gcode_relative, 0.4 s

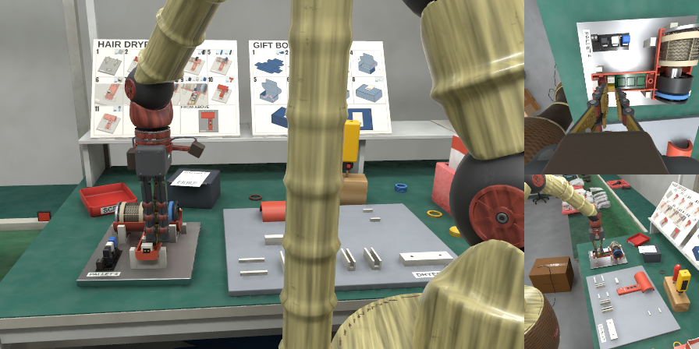R 414 492 83, 0 0 -100, 99 17 0, 13. Base. Camera -377 196 475, 94 11 -32, 12 -99 1

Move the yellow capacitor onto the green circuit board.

G91 G1 X0.1 Y0.2 Z-3.0 A0.0 B0.0 C0.0 S9.3
